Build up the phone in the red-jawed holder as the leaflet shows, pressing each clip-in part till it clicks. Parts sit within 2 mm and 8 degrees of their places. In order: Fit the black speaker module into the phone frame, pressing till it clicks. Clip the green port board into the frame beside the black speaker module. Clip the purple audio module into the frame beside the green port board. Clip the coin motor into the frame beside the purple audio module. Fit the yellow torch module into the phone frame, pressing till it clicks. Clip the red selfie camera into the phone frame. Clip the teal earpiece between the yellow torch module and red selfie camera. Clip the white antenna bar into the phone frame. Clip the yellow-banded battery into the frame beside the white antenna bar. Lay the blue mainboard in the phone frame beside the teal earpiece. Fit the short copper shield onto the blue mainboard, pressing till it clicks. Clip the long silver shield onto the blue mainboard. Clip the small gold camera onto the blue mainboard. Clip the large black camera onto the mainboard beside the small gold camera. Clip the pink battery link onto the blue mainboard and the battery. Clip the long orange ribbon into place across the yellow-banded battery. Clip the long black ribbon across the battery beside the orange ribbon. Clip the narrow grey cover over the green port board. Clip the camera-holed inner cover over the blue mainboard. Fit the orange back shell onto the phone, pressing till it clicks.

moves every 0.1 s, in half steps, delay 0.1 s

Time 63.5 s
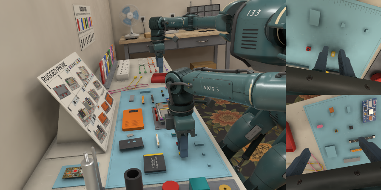C521 R515573525501600500502500400110e565523581 L519600388501600500502500400020e568538332

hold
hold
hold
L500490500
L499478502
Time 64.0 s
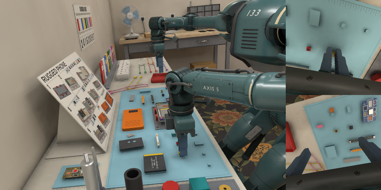C521 R515573525501600500502500400110e565523581 L519600388501600500502500400009e568538332

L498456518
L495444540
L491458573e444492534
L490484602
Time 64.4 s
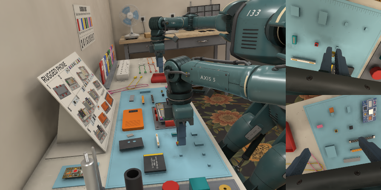C521 R515573525501600500502500400110e565523581 L518592392500600500502500400009e565536333

L490498615
L489502616
L487500616
L487500616e434506592
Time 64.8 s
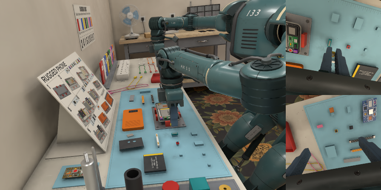C521 R515573525501600500502500400110e565523581 L516590415501600500502500400009e548538348

L490500615
L490500615
L490500615
L488500614
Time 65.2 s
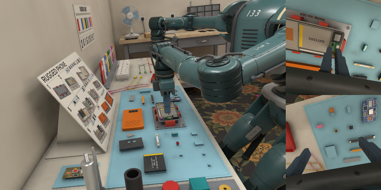C521 R515573525501600500502500400110e565524581 L513590444501600499502499400009e533540375

L487500616
L489502610
L492512582e493496580
L494520549501502503500
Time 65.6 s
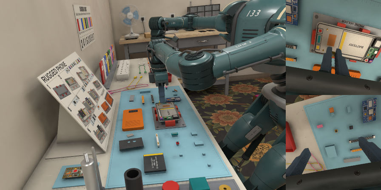C521 R515573525501600500502500400110e565523581 L511591468501600499502499400009e529540397

L495514522
hold
hold
hold
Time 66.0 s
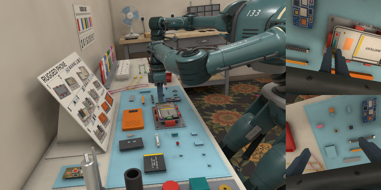C521 R515573525501600500502500400110e565523581 L510593472500600500501500400009e530540400

hold
L500506500
L502510501500498500500
L500510500
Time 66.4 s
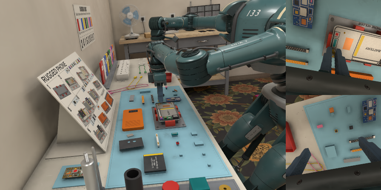C521 R515573525501600500502500400110e565523581 L510594472500600500501500400009e530541400

L500508500
L500506500
L500504500500500500504
hold
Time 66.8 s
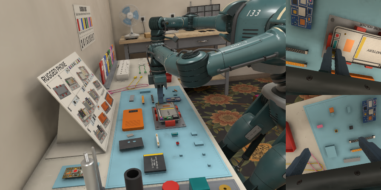C521 R515573525501600500502500400110e565523581 L510595472500600500502500400009e530542400

hold
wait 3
L500494500
L500488500500500500488
hold
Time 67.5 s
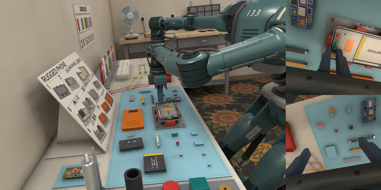C521 R515573525501600500502500400110e565523581 L510594472500600500502500400012e530541400

hold
hold
hold
L498502499
L494504500
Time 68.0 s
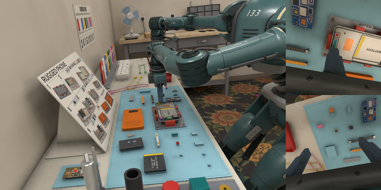C521 R515573525501600500502500400110e565523581 L510594472500600500502500400000e530541400

hold
L500504500
L500504500
hold
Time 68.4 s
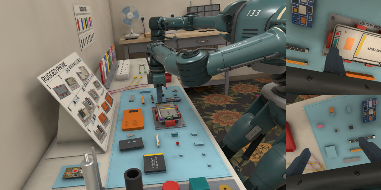C521 R515573525501600500502500400110e565523581 L510595472500600500502500400000e530541400

L500504500
L500506500
hold
hold
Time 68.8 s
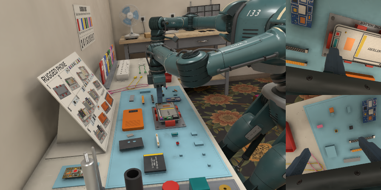C521 R515573525501600500502500400110e565523581 L509595472500600500502500400000e530542400

L500496500
L499486496
L502476469500502500500
L506472437500502500524
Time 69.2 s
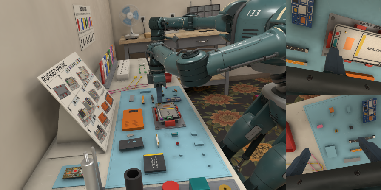C521 R515573525501600500502500400110e565523581 L509593471500600500502500400000e530541397

L509482410
L507494395e515494397
L509500389
L510500387
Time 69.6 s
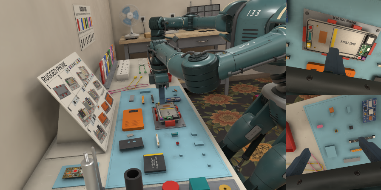C521 R515573525501600500502500400110e565524581 L511590451499600500501500400000e533540376

L510502387499502497500
L510500387
L510500387
L510502387
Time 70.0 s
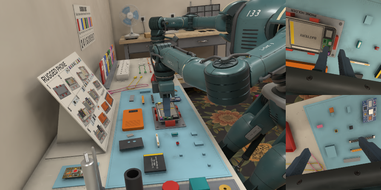C521 R515573525501600500502500400110e565524581 L513590429500600500500500400024e540539359

L509504389500502500500e568484415
L509510396e569484426
L506524430
L502538469
